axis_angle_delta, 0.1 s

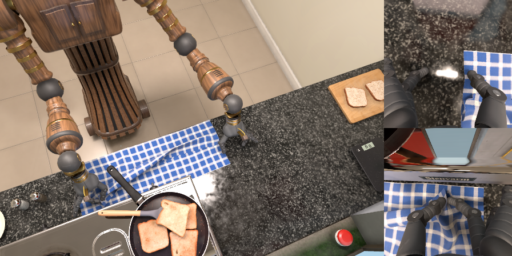R 708 -150 42, 50 10 -86, 12 -99 -5, 1, tips 0 -13 145, 23 100 131, 0 6 147, -23 96 135. L 698 458 30, 50 -2 -87, 0 -100 3, 79, tips 0 49 145, 23 -102 129, 0 -48 147, -23 -102 129. Camera 976 54 1257, -32 20 -93, 37 93 7

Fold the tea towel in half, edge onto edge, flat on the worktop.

right position: 0.1 -0.1 -0.1; rotation: 0.14 0.67 -0.73 0.1; gripper: 0.0; thumb: 0.0 0.1 0.0; index: 0.0 -0.1 0.1; middle: 0.0 -0.1 -0.1; ring: 0.0 0.4 -0.4
left position: 0.3 -0.2 -0.1; rotation: 0.22 0.72 -0.66 0.1; gripper: 8.0; thumb: 0.0 0.0 0.0; index: 0.0 0.0 0.0; middle: 0.0 0.0 0.0; ring: 0.0 0.0 0.0
